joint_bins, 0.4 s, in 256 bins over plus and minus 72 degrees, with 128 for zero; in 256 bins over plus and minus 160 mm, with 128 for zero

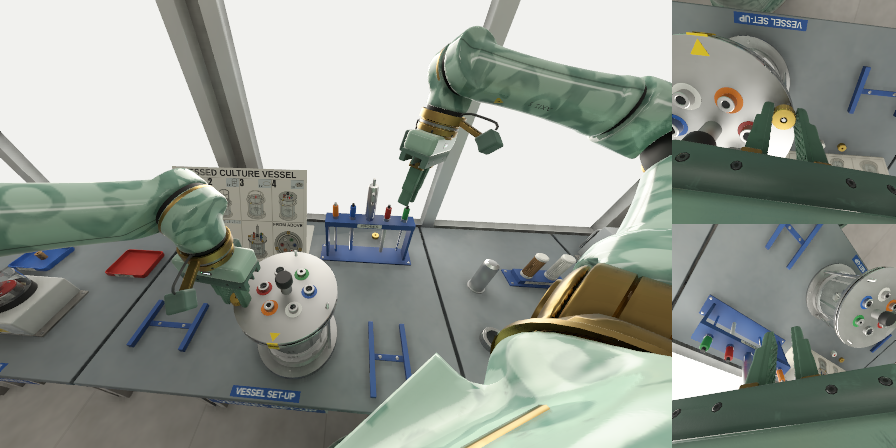R joints -11 100 33 119 154 -113 57, 348 -363 1161, 0 24 -97, -25 94 23, 18. L joints 114 7 -112 98 -96 82 -165, 408 -16 1036, -1 0 -100, 71 70 -1, 24. Torso joints 367. Base. Head -34 42. Camera 125 -47 1411, 62 -41 -67, -55 -83 0

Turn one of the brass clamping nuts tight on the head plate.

128 128 128 128 128 128 128 41 128 128 128 128 128 128 133 79 128 128 128 128 128 128
